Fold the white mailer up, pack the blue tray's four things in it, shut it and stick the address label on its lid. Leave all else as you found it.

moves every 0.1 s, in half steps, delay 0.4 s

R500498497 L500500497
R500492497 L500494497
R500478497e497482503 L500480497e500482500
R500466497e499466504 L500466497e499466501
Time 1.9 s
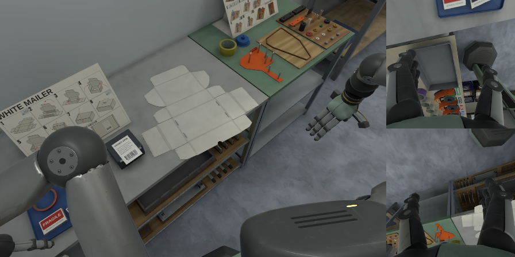C556 R623689377500600500408500460126t500425645i523574647m500574647r477574647e648585311 L385680270500600500592500540126t500576645i523426647m500426647r477426647e452589294

R500464497e500462506 L500464497e497464503
R499476496e500476506 L500478497e499476501
R499488499 L499490499e497490500
hold
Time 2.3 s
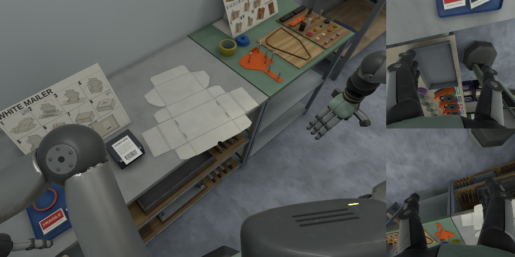C556 R623684377500600501408500460126t500425645i523574647m500574647r477574647e648581311 L385676270500600500592500540126t500576645i523426647m500426647r477426647e453585294

hold
hold
hold
B500499500
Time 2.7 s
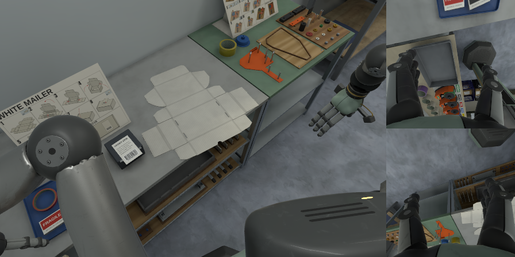C556 R623682377500600500408500460126t500425645i523574647m500574647r477574647e648578311 L384673270500600500592500540126t500576645i523426647m500426647r477426647e452582294

B502494502
B505486506
B509477509
B512469512
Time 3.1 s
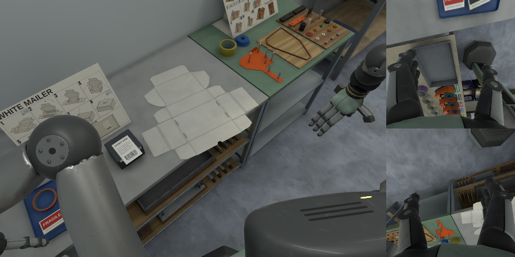C556 R623681377500600500408500460126t500425645i523574647m500574647r477574647e648578311 L385673270500600500592500540126t500576645i523426647m500426647r477426647e452582294

B514461515
B517453518
B519449520
B521444523
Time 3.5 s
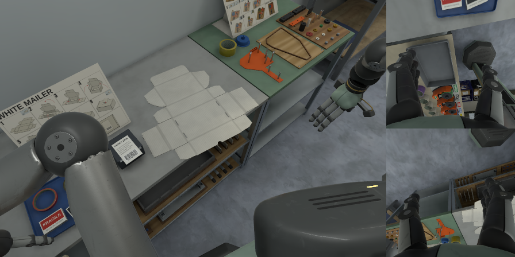C556 R626681385500600501409500458126t500425645i523574647m500574647r477574647e653578321 L390673272500600500591500542126t500576645i523426647m500426647r477426647e458582299

B522441523
B523438524
B524436525
B524436526
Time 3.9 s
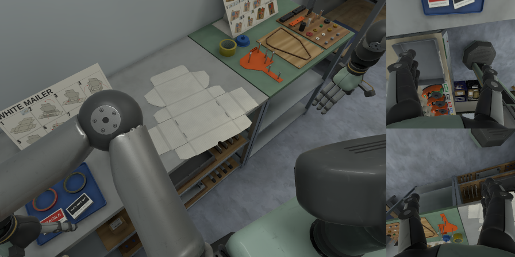C556 R634681407500600500412500452126t500425645i523574647m500574647r477574647e664578344 L406673280500600500588500548126t500576645i523426647m500426647r477426647e471582310

B524437525
B523440524
B521445522
B518449520
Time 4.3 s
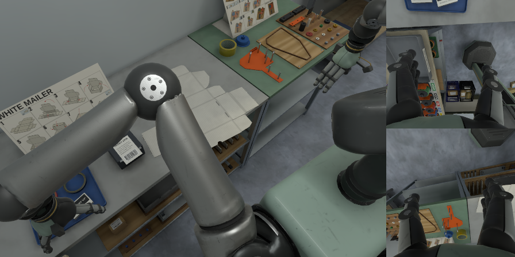C556 R642681435500600500416500446126t500425645i523574647m500574647r477574647e677578375 L424673291500600500584500554126t500576645i523426647m500426647r477426647e487582326

B516455518
B515460516
B512468512
B508476509
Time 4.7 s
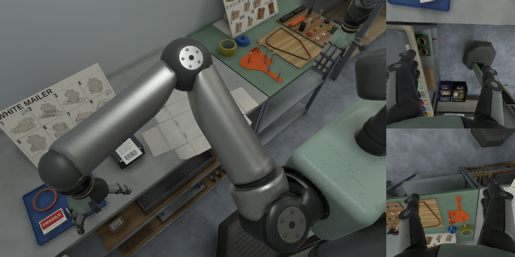C556 R647682461500600500420500440126t500425645i523574647m500574647r477574647e686578402 L439673302500600499580500560126t500576645i523426647m500426647r477426647e499582341

B505485506
B503494503
hold
hold
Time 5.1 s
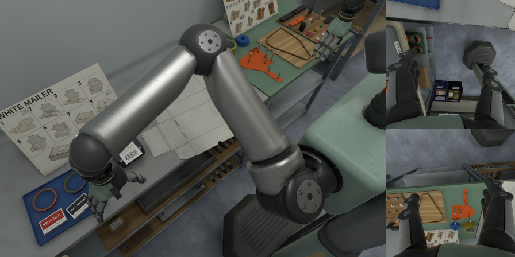C556 R649682476500600500423500437126t500425645i523574647m500574647r477574647e690577419 L448673309500600499577500563126t500576645i523426647m500426647r477426647e506582350

hold
hold
hold
hold
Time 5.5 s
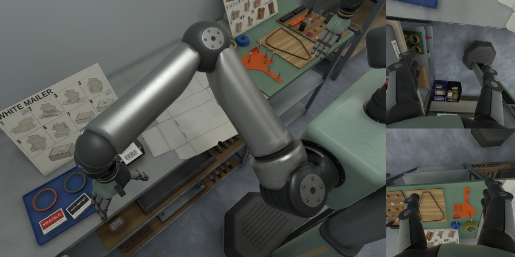C556 R648681477500600500423500436126t500425645i523574647m500574647r477574647e690577421 L448673308500600500577500564126t500576645i523426647m500426647r477426647e507582351

hold
hold
hold
hold
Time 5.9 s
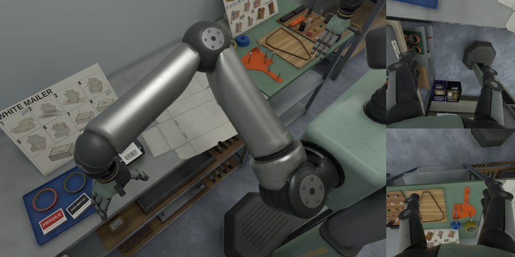C556 R649682477500600500423500436126t500425645i523574647m500574647r477574647e690578421 L449673309500600500577500564126t500576645i523426647m500426647r477426647e507582351

L500500494
L500500489497500500500
L500498486496502501500
L500498483494502500500
L499498479494502500500e494516508
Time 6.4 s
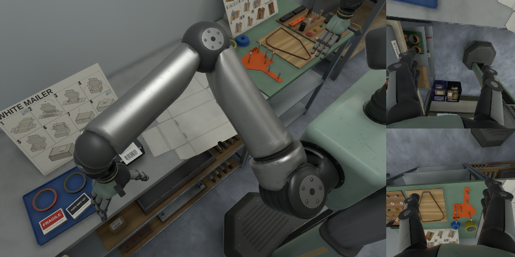C556 R648681477500600500423500436126t500425645i523574647m500574647r477574647e690578421 L448673309500600500577500564126t500576645i523426647m500426647r477426647e507582351

L499498476493502501500e492522511
L499498476493502501500e494520511
L499498473490502501500e494520511
L500496469489504500500e494522511
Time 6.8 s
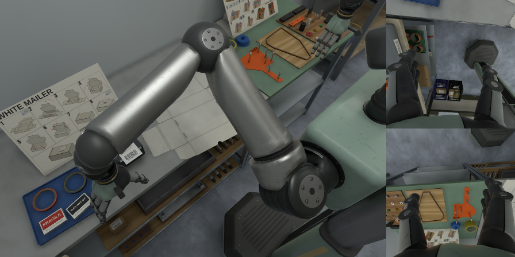C556 R648681477500600500423500436126t500425645i523574647m500574647r477574647e690578421 L448673306500600496578502563126t500576645i523426647m500426647r477426647e506584352

L500494466489504500500e493524513
L499492465487504501500e493528513
L499490462486506500500e493530516
L499488462484506501500e493534516
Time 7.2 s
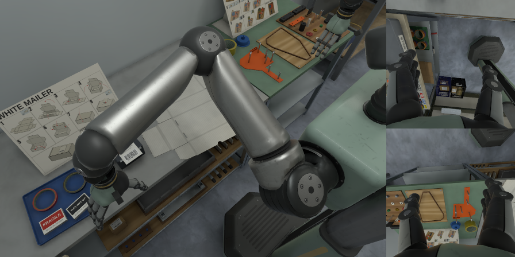C556 R648681477500600500423500436126t500425645i523574647m500574647r477574647e690578421 L448672301499599489579507561126t500576645i523426647m500426647r477426647e505588355

L497486460484506501500e494534517
L499484459482506501500e496536516
L500480460480508500500e496540516
L501478462479510499500e494548517
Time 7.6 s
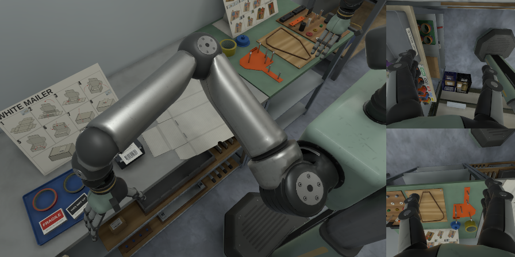C556 R648681477500600500423500436126t500425645i523574647m500574647r477574647e690577421 L448670293498598480581513557126t500576645i523426647m500426647r477426647e503594358

L499474462479510499500e494548517
L499472465477510500500e497550517
L500468466476512499500e500550517
L500464469475512497500e500554517
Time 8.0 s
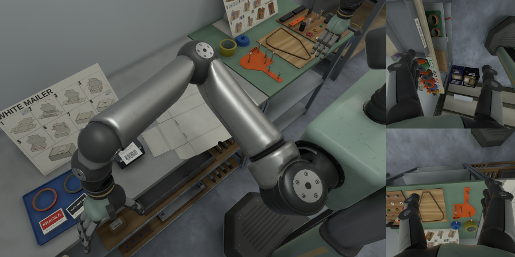C556 R648681477500600500423500436126t500425645i523574647m500574647r477574647e690578421 L447666284496594466584521550126t500576645i523426647m500426647r477426647e502603361

L499462473475512497500e499556513
L497460477473514496500e501562516
L499460482470516496500e506568514
L499460487470516493500e506566514
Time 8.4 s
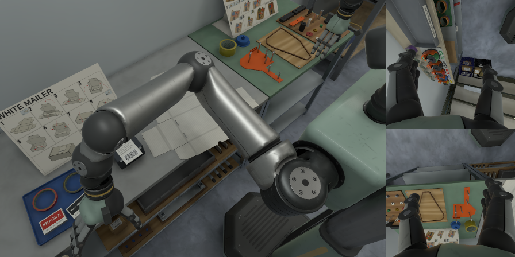C556 R648681477500600500423500436126t500425645i523574647m500574647r477574647e690577421 L447659276494587451588528538126t500576645i523426647m500426647r477426647e502614364

L500462492469516489500e506566508
L501466496467514484500e506572503
L501474499466512480500e506574500
L501482499465510476500e507578496
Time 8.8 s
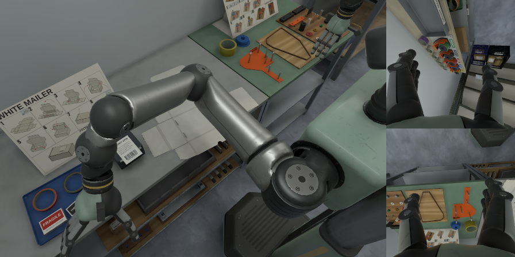C556 R648681477500600500423500436126t500425645i523574647m500574647r477574647e690578421 L447650272490575434593532521126t500576645i523426647m500426647r477426647e502627367

L500486500462508473500e508580492
L501490501462506470500e509582486
L501492504462504467500e510580482
L501494507460502466500e513580479
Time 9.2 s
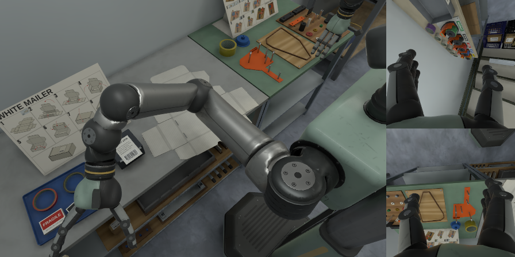C556 R648682477500600500423500436126t500425645i523574647m500574647r477574647e690578421 L447643272491558419597522504126t500576645i523426647m500426647r477426647e503643367

L500496511458502466500
L500498517459502467500e520580472
L499500524458502466500e521582465
L496500527456502467500e524580459
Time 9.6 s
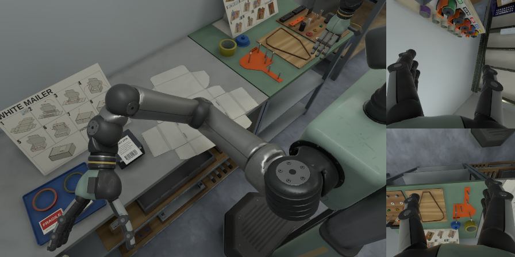C556 R648681477500600500423500436126t500425645i523574647m500574647r477574647e691578421 L447640273497533406600498497126t500576645i523426647m500426647r477426647e506661363

L487496538453504473500e527576456
L474490557451512484500e528574452
L460484582451526499500e530572448
L450484609450540510500e530568442
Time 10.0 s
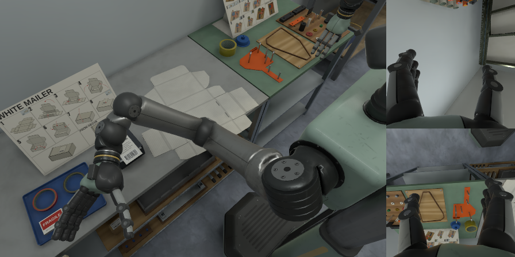C556 R648681477500600500423500436126t500425645i523574647m500574647r477574647e691577421 L447639278500502400596472500126t500576645i523426647m500426647r477426647e511679355

L448494637449552514500e533566436
L456514660452562511500e535562431
L469542675453568507500e538560425
L484570682459574504500e541554422
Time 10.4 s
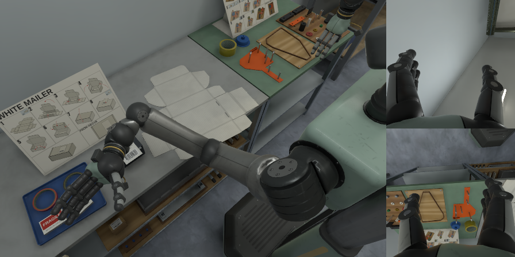C556 R648681477500600500423500436126t500425645i523574647m500574647r477574647e690578421 L440636293486466407594465499126t500576645i523426647m500426647r477426647e517695344

L498598699469594503500e547550419
L517616706489616497500e548542421
L538624702507624484500e545532427
L558624688517620472500e538524434
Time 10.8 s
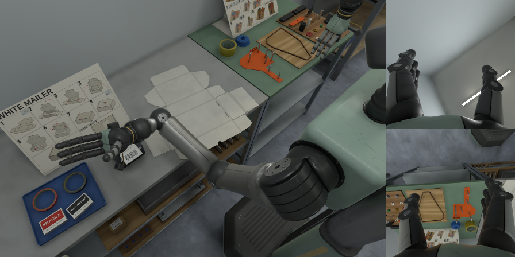C556 R648681477500600500423500436126t500425645i523574647m500574647r477574647e690578421 L430641331453435440588466467126t500576645i523426647m500426647r477426647e526708329

L573612661518612467500e524518434
L575592629517606472500e500512421
L552550581511592486500e465502411
L521502530506574503500
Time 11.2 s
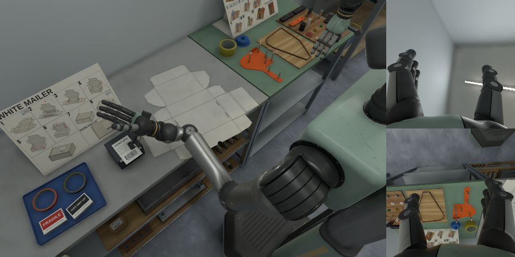C556 R648681477500600500423500436126t500425645i523574647m500574647r477574647e690577421 L435667377422437499532462413126t500576645i523426647m500426647r477426647e536715313

L500472497500560514500
L497462486497558517500
L503462483493558516500e415458418
L511468480489558511500e422452425
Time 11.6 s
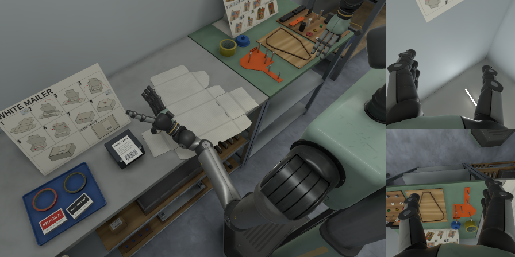C556 R649682477500600500423500436126t500425645i523574647m500574647r477574647e690578421 L449683402431447549461471413126t500576645i523426647m500426647r477426647e531716296

L518474479484558507500e424442426
L523480475480558503500e427434432
L524486470475556497500e432426435
L527492465469554494500e435418438
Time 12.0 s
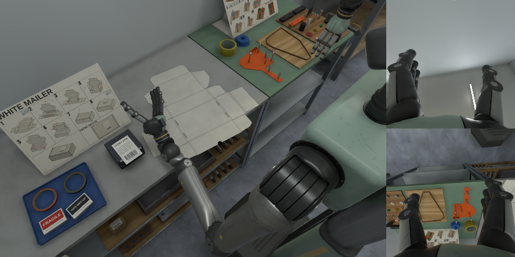C556 R648681477500600500423500436126t500425645i523574647m500574647r477574647e690578421 L450677401464443574431463438126t500576645i523426647m500426647r477426647e514707277

L531496460463552491500e438412443
L533502456459548490500e443410449
L533502448455546486500e446402455
L533502442449542483500e452398460
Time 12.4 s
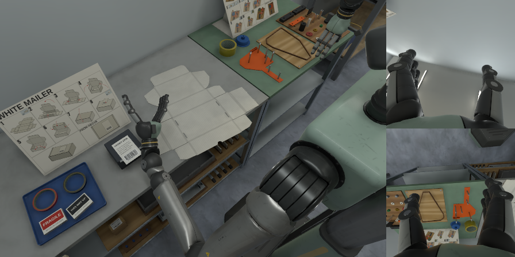C556 R648681477500600500423500436126t500425645i523574647m500574647r477574647e690577421 L457675396499458591412457479126t500576645i523426647m500426647r477426647e500692262

L530502439446538483500
L530502434443534480500
L531500429438528477500
L534508435436522473500
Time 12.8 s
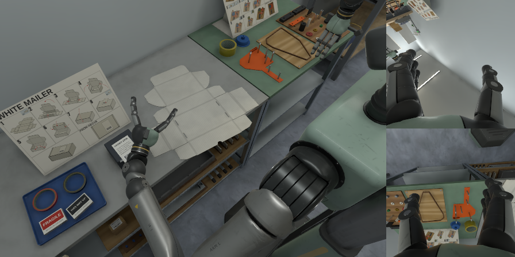C556 R648681477500600500423500436126t500425645i523574647m500574647r477574647e690578421 L464677386530487595409467524126t500576645i523426647m500426647r477426647e489671251

L530516462453514476500
L525520494477508483500e484500521
L525520514492508486500e486518528
L528520523493508487500e487524533
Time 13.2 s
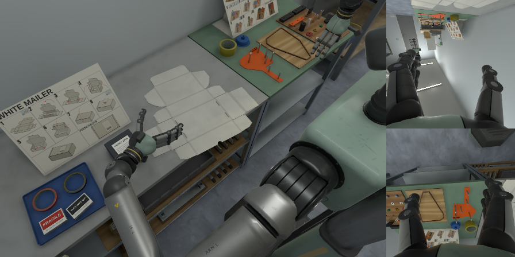C556 R648681477500600500423500436126t500425645i523574647m500574647r477574647e690578421 L472679372551520583415501552126t500576645i523426647m500426647r477426647e482649247

L530520524492508489500e486518534
L531518523493508490500e486516534
L532516524492508492500e486514534
L532516524490508493500e483510537
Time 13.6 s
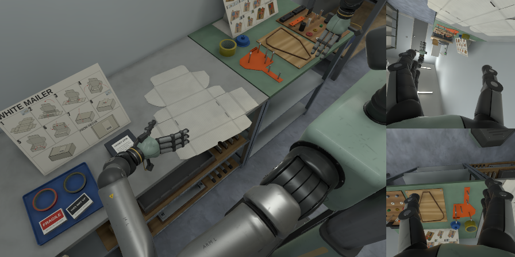C556 R648681477500600500423500436126t500425645i523574647m500574647r477574647e690578421 L477685371560526576420523556126t500576645i523426647m500426647r477426647e480651252

L532514524490510493500e483506540
L533514521489510494500e482502541
L531514520489510497500e480500542
L530512518487510499500e484498541
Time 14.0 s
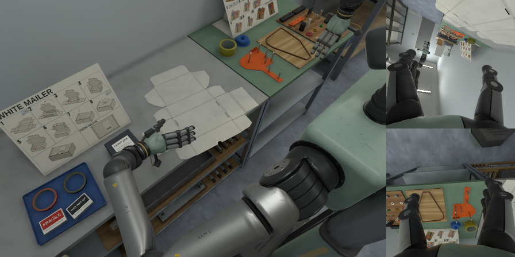C556 R648681477500600500423500436126t500425645i523574647m500574647r477574647e690578421 L484689376566526570426532559126t500576645i523426647m500426647r477426647e476653259

L528512517487512499500e486492542
L525512514487512501500e482484544
L523510511486510503500e483480540
L518510507486508503500e487484535
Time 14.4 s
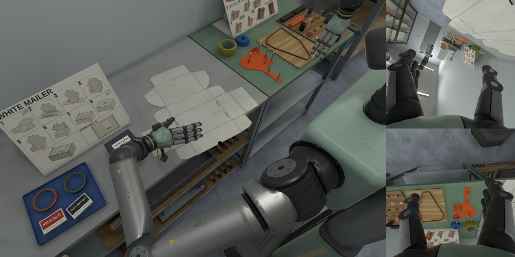C556 R648681477500600500423500436126t500425645i523574647m500574647r477574647e690577421 L491693382573529562432540561126t500576645i523426647m500426647r477426647e473653268

L516510507484510504500e489478540
L513510504486510506500e486472540
L507508501484508507500e489474537
L504508499484506507500e489472534
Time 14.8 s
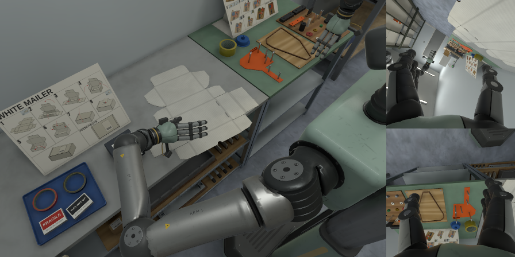C556 R648681477500600500423500436126t500425645i523574647m500574647r477574647e690577421 L496695385577535553437546562126t500576645i523426647m500426647r477426647e470649276

L500506497486506508500e491470531
L499506496484506510500e493468533
L494506494484504510500e493466530
L489504492486504511500e496464527
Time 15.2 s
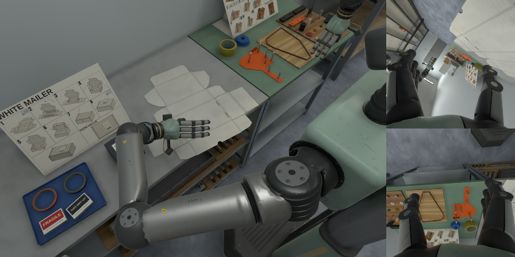C556 R648681477500600500423500436126t500425645i523574647m500574647r477574647e690578421 L498698386579544543439551560126t500576645i523426647m500426647r477426647e467643283

L484502490484502513500e494462525
L483502489486502511500e499464524
L482500487486502511500e501462524
L477500486486500511500e500464520
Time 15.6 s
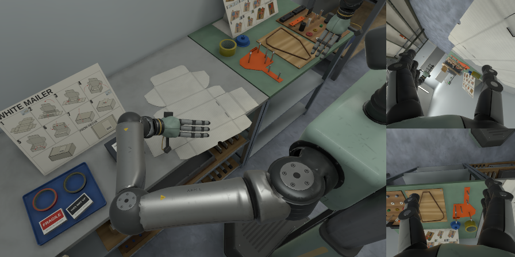C556 R648681477500600500423500436126t500425645i523574647m500574647r477574647e690578421 L497700385577553535437554556126t500576645i523426647m500426647r477426647e466636288

L475498486486500514500e501462521
L473498487487500516500e501462521
L466502489490502518500e503462523
L458510494491506525500e506464537
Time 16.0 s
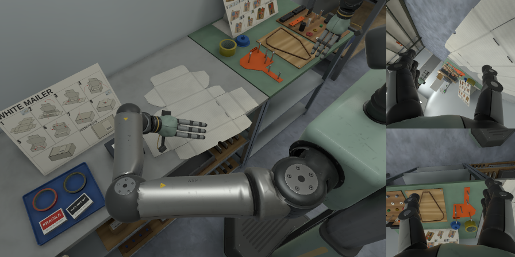C556 R648682477500600500423500436126t500425645i523574647m500574647r477574647e690578421 L493701382572563527433554551126t500576645i523426647m500426647r477426647e466628292

L452518503494514534500
L452522511499520538500
L456524516500522537500
L460520517500522534500e508486551
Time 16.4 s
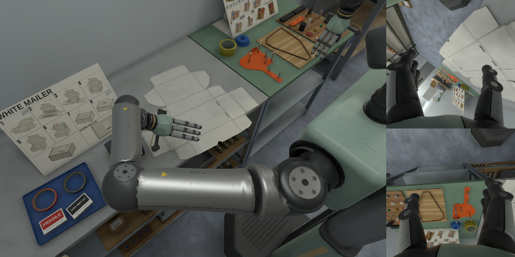C556 R648682477500600500423500436126t500425645i523574647m500574647r477574647e690578421 L486702380564574521427549547126t500576645i523426647m500426647r477426647e466620297

L466516517501524530500e508494548
L469516517501524530500e508498545
L469514517501522527500e510496544
L472510517500522525500e510496541
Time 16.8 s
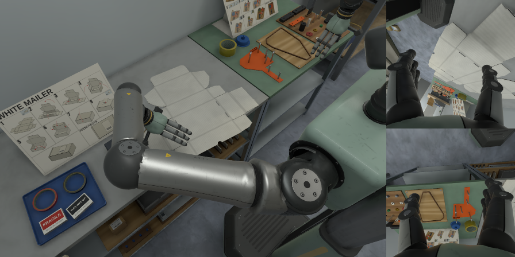C556 R648681477500600500423500436126t500425645i523574647m500574647r477574647e690578421 L475707383545589512424530558126t500576645i523426647m500426647r477426647e468615307

L475504514500520523500e510496535
L476504513497518520500e510500535
L479502510499518518500
L483502511499516516500
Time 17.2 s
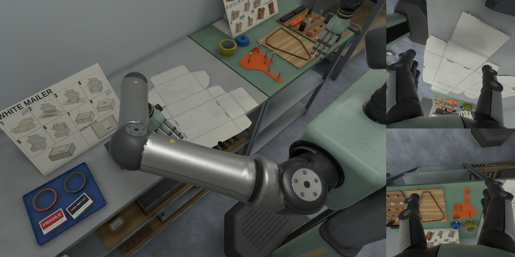C556 R648681477500600500423500436126t500425645i523574647m500574647r477574647e691577421 L467711387527596506431515571126t500576645i523426647m500426647r477426647e470614316

L484500510497514514500
L486498508499512513500
L487498507500510511500e506502517
L490500504499508510500e504506516
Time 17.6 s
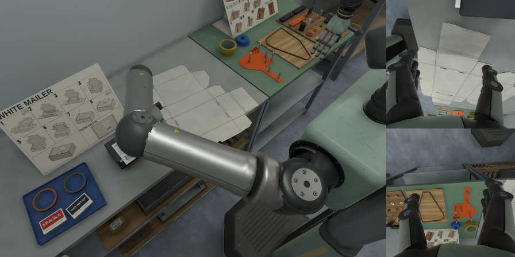C556 R648681477500600500423500436126t500425645i523574647m500574647r477574647e691577421 L462712390513599502441506580126t500576645i523426647m500426647r477426647e472613322

L493500501499506507500e504504513
L494498503500506506500
L497498500500504503500
L499496499
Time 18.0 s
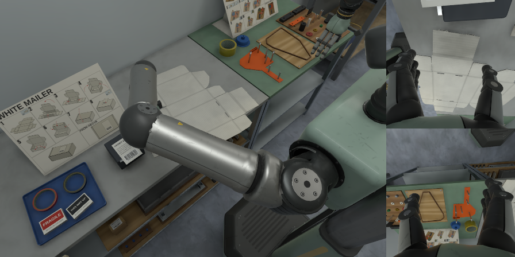C556 R648681477500600500423500436126t500425645i523574647m500574647r477574647e691577421 L459712392504600499447503585126t500576645i523426647m500426647r477426647e473613325

L500498497
hold
hold
hold
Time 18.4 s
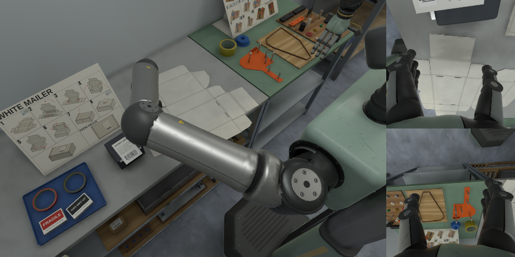C556 R648681477500600500423500436126t500425645i523574647m500574647r477574647e691578421 L457712393501600499450502587126t500576645i523426647m500426647r477426647e473612326

hold
L501498496
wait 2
L500498497
hold
R496498493500500506500t500501500i500499500m500499500r500499500 L500502497t500498500i500502500m500502500r500502500
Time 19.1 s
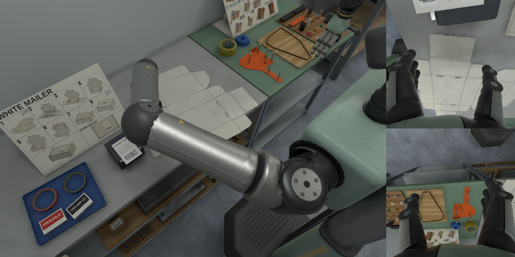C556 R648681477500600500423500436126t500425645i523574647m500574647r477574647e691578421 L457712393501600499450502587126t500576645i523426647m500426647r477426647e473612326

R473500479493498533500t500505500i500495500m500495500r500495500e544526482 L500528497t500495500i500505500m500505500r500505500
R449502460487494561500t500508500i500492500m500492500r500492500e583560468 L501554496t500492500i500508500m500508500r500508500
R431508450483492576500t500510500i500490500m500490500r500490500e595592470 L503568494t500490500i500510500m500510500r500510500
R417518450480492582500t500510499i500490499m500490499r500490499e581608485 L501570496t500490500i500510500m500510500r500510500
R400532456476490581500t500508499i500490499m500490499r500490499 L500548497t500492500i500510500m500510500r500510500
